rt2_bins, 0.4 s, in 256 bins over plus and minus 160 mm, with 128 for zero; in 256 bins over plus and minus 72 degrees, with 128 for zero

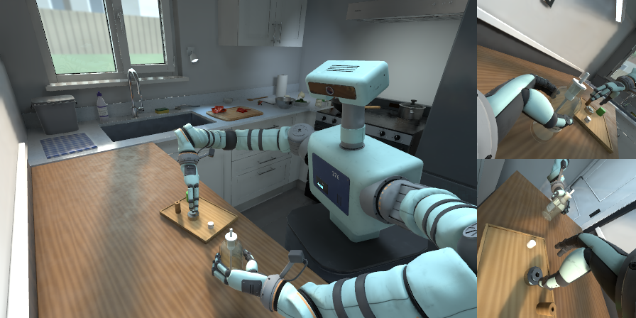R 531 -92 81, 4 6 -100, 11 99 6, 62, tips 13 5 105, 20 85 106, 5 73 105. L 472 149 78, 0 -99 -17, -100 -1 0, 48, tips 13 -9 104, 18 -69 105, 4 -70 105. Base. Camera 585 565 525, -26 -87 -42, -96 28 2

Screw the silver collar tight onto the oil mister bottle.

0 130 120 120 124 132 130 76 128 129 128 128 123 128 128 127 128 128 128 128 128 128 128 150 128 128 128 128 128 128 128 128 128 128 128 128
